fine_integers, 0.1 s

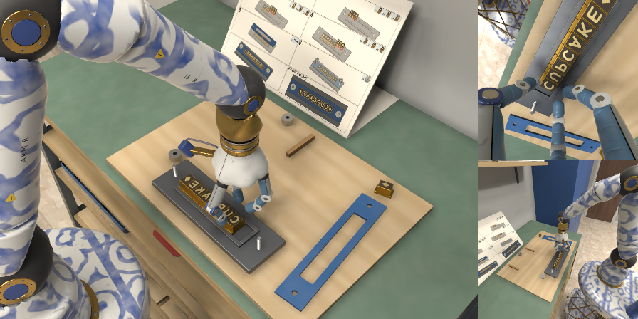R 419 -6 77, 0 2 -100, 99 16 0, 34, tips 0 -44 147, 14 8 147, -13 8 147. Base. Camera 103 -476 778, 39 58 -72, 82 -58 -2
41865,-610,7684,-20303,-23793,-211,3377,0,-4352,14673,1353,806,14666,-1317,796,14692,0,0,0

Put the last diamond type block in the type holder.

44187,-1486,8655,-21499,-22685,-154,3362,0,-4350,14668,1345,793,14669,-1303,798,14694,-7,-1,1
